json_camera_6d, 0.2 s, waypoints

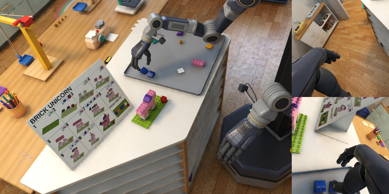R -14 -163 1474, 16 64 75, -86 47 -22, 42, tips 15 18 124, 23 75 125, 7 75 125, -10 40 66, -22 39 59. L 302 170 977, 14 62 78, 86 -46 22, 96, tips 15 12 123, 21 -106 124, 4 -106 125, -13 -107 122, -28 -104 102. Base. Camera 1139, -14 -62 -78
{"right": {"position": [-0.014, -0.163, 1.474], "rotation": [0.489, 0.608, -0.625, -0.857, 0.466, -0.218], "gripper": 0.042, "thumb": [0.015, 0.018, 0.124], "index": [0.023, 0.075, 0.125], "middle": [0.007, 0.075, 0.125], "ring": [-0.010, 0.040, 0.066], "little": [-0.022, 0.039, 0.059]}, "left": {"position": [0.302, 0.170, 0.977], "rotation": [-0.493, -0.637, 0.592, 0.859, -0.464, 0.216], "gripper": 0.096, "thumb": [0.015, 0.012, 0.123], "index": [0.021, -0.106, 0.124], "middle": [0.004, -0.106, 0.125], "ring": [-0.013, -0.107, 0.122], "little": [-0.028, -0.104, 0.102]}, "base": [0.000, 0.000, 0.000]}

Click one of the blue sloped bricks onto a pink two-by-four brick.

{"right": {"position": [-0.018, -0.171, 1.510], "rotation": [0.661, 0.513, -0.548, -0.736, 0.587, -0.338], "gripper": 0.042, "thumb": [0.015, 0.018, 0.124], "index": [0.023, 0.075, 0.125], "middle": [0.007, 0.075, 0.125], "ring": [-0.010, 0.041, 0.066], "little": [-0.021, 0.038, 0.059]}, "left": {"position": [0.302, 0.170, 0.977], "rotation": [-0.493, -0.637, 0.592, 0.859, -0.463, 0.217], "gripper": 0.096, "thumb": [0.015, 0.012, 0.123], "index": [0.021, -0.106, 0.124], "middle": [0.004, -0.106, 0.125], "ring": [-0.013, -0.107, 0.122], "little": [-0.028, -0.104, 0.102]}, "base": [0.000, 0.000, 0.000]}
